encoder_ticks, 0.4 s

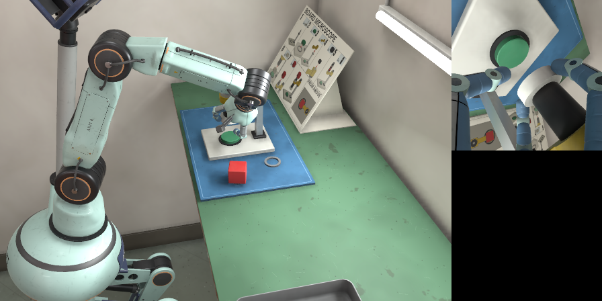R joints 13 4 95 41 86 -121, 429 66 99, -8 64 -76, -11 76 65, 53, tips 0 -30 144, 38 19 147, -30 11 144. Torso joints 57. Base. Camera 160 -1113 852, 16 80 -58, 97 -22 -3
2201,2089,3130,2510,3027,675,53,0,-30,144,38,19,147,-30,11,144,57,0,0,2048

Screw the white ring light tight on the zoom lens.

2199,2091,3126,2507,3030,676,81,0,-49,146,43,25,147,-45,23,147,57,0,0,2048
